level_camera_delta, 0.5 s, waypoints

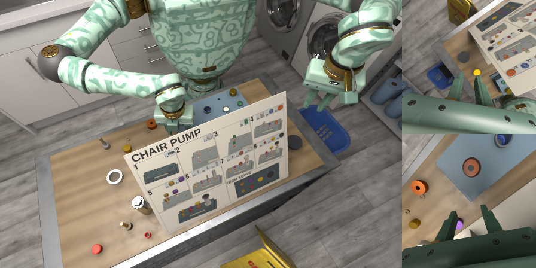R -92 633 362, 0 100 1, 100 0 -7, 49. L 279 473 345, -1 100 0, -93 -1 36, 24. Base. Camera 729, -3 87 49, 100 3 0

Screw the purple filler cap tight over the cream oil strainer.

R443535438499504500500 L500500500500501500500 B500500500
